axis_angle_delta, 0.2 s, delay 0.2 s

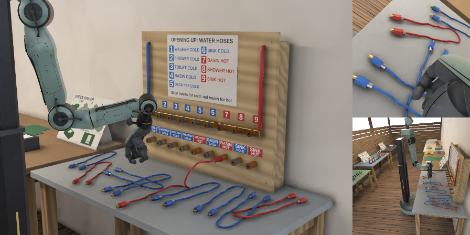R 383 -220 120, -3 -32 -95, 9 94 -32, 19, tips 22 30 129, 23 83 131, 8 53 89, -13 48 80. Base. Camera -799 -1576 683, 71 68 -20, 69 -72 -1

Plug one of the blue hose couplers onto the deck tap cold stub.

position: -5.2 3.4 -6.7; rotation: 0.22 0.97 0.09 17.1; gripper: 1.9; thumb: 0.1 0.0 0.0; middle: 0.0 0.0 0.0; ring: 0.0 0.0 0.0
base: 0.0 0.0 0.0
